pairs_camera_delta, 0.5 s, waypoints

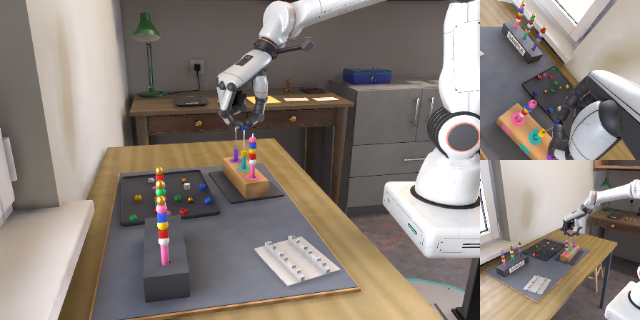R 8 -80 1028, 0 94 33, -84 18 -51, 0, tips 25 51 155, 26 82 157, 9 63 93, -14 60 83, -30 58 75. Base. Camera 427, 0 -94 -33

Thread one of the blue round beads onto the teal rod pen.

position x=+0 y=+42 z=+15 grip=+1 thumb thumb_x=+1 thumb_y=+4 thumb_z=-2 index index_x=+0 index_y=-3 index_z=-1 middle middle_x=+0 middle_y=+0 middle_z=+0 ring ring_x=+0 ring_y=+0 ring_z=+0 little little_x=+1 little_y=+0 little_z=+0 | base forward=+0 left=+0 turn_left=+0.0
